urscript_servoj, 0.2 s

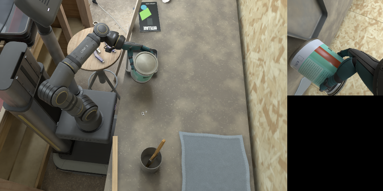R joints -51 -25 14 113 -63 77 10, 321 163 162, 56 -70 -44, 78 63 0, 81, tips 14 -12 102, 19 89 104, 5 91 105. Torso joints 241. Camera 365 -435 1015, -2 46 -89, 99 11 3
servoj([-0.8902, -0.4344, 0.2446, 1.9664, -1.0937, 1.3372, 0.1674])
rq_move(0)
set_thumb([0.014, -0.012, 0.102])
set_index([0.019, 0.089, 0.104])
set_middle([0.005, 0.091, 0.105])
set_torso([0.241])

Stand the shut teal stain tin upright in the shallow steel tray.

servoj([-0.9437, -0.3312, 0.2758, 1.8853, -1.1126, 1.3237, 0.1861])
rq_move(18)
set_thumb([0.011, 0.025, 0.104])
set_index([0.017, 0.051, 0.104])
set_middle([0.004, 0.069, 0.106])
